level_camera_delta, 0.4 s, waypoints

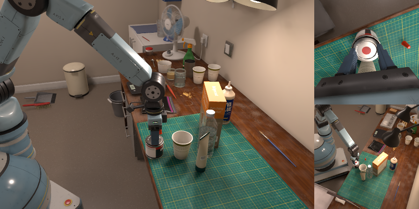R -11 588 695, 1 100 0, -8 0 100, 49. Camera 678, 0 53 85, 100 0 0

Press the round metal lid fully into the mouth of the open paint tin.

R500514499500500501500
